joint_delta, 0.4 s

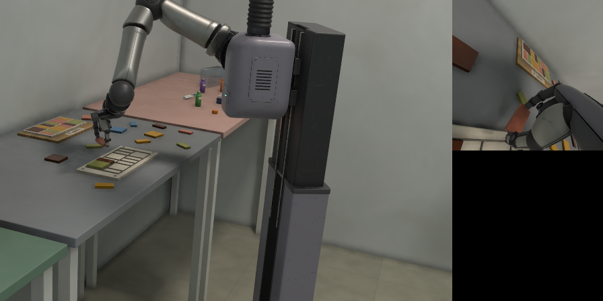R joints 119 22 30 115 76 75 -32, 443 -189 53, -6 -14 -99, 47 -88 9, 28, tips 12 11 105, 12 66 105, 5 37 53, -8 36 47. Torso joints 769. Base. Camera 471 1589 605, -21 -93 -30, -98 19 9

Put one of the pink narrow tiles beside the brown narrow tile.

R507442518570417477462485t501514498i501486498m500500500r500500500 B500500500
